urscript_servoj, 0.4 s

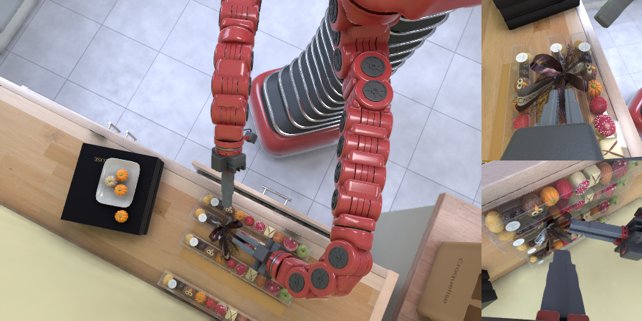R joints -6 31 -32 2 5 -14 40, 503 491 124, 24 78 -58, -56 59 58, 0. L joints 82 33 -9 -2 47 -35 -106, 496 586 64, 51 -53 -68, -72 -69 -1, 8. Torso joints 714. Camera 495 573 1029, -5 -19 -98, -97 24 1
servoj([-0.1072, 0.5329, -0.5545, 0.0326, 0.0909, -0.2516, 0.7039]) # right
rq_move(255) # right
servoj([1.4315, 0.5673, -0.1512, -0.0340, 0.8225, -0.6079, -1.8453]) # left
rq_move(230) # left
set_torso([0.714])

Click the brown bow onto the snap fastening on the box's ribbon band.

servoj([-0.3736, 0.5566, -0.4144, -0.0193, 0.0859, -0.2004, 0.7690]) # right
servoj([1.4409, 0.5696, -0.1592, -0.0374, 0.8227, -0.6047, -1.8475]) # left
rq_move(255) # left
